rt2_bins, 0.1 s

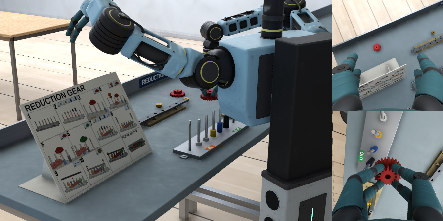R 415 -46 156, 1 0 -100, 71 70 1, 12, tips 19 -14 130, 19 14 130, -19 14 130, -19 -14 130. L 488 382 402, 47 0 -89, 0 -100 0, 112, tips 19 66 131, 19 -66 131, -19 -66 131, -19 66 131. Base. Camera -1076 1028 733, 81 -48 -34, -51 -86 0

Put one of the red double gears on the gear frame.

0 115 139 134 128 128 129 255 128 128 128 128 128 128 128 128 128 128 128 128 128 128 128 128 128 128 0 128 128 128 128 128 128 128 128 128 128 128 128 128 128 128
